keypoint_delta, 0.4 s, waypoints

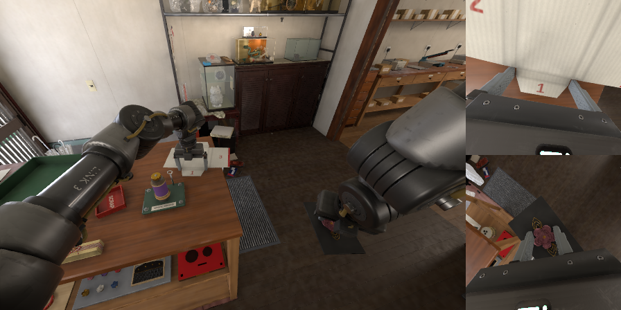R 247 394 246, 19 91 38, 91 -1 -42, 40. L -183 542 601, 0 100 0, 100 0 -1, 110. Base. Camera 554, 0 62 79, 100 0 0

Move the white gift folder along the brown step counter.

R501500501502500499494501504 L499504501495500502507500500 B500500500
